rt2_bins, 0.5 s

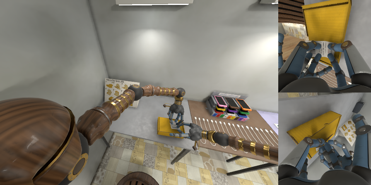R 604 -114 929, 21 79 -58, 51 42 75, 6, tips 0 -13 178, 120 0 175, 0 13 179, -120 0 175. L 662 -67 919, -45 -12 -89, 42 85 -32, 39, tips 0 28 178, 29 0 179, 0 -30 179, -28 1 178. Base. Head 25 42. Camera 113 33 1700, 67 31 -67, 42 -91 0

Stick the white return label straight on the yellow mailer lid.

0 128 127 128 128 128 128 248 128 128 128 128 128 128 128 128 128 128 128 128 128 128 128 128 128 128 189 128 129 128 128 128 128 128 128 128 127 127 128 128 128 128 128 128
